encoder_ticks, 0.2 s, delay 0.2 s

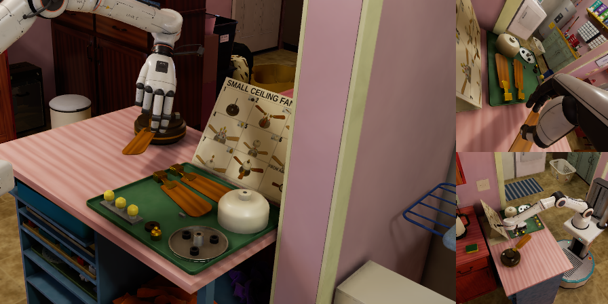R joints 21 50 63 -65 123 89, 580 -290 133, -8 13 -99, -88 -47 0, 42, tips 22 35 177, 33 98 178, 9 98 178, -14 57 94, -30 55 85. Torso joints 564. Base. Camera -763 -1047 765, 84 33 -42, 39 -92 6
2283,2612,2761,1312,3444,3056,42,22,35,177,33,98,178,9,98,178,-14,57,94,-30,55,85,564,0,0,2048

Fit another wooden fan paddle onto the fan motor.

2351,2639,2716,1325,3564,3072,42,22,36,177,33,98,178,9,99,178,-14,57,94,-30,55,85,564,0,0,2048
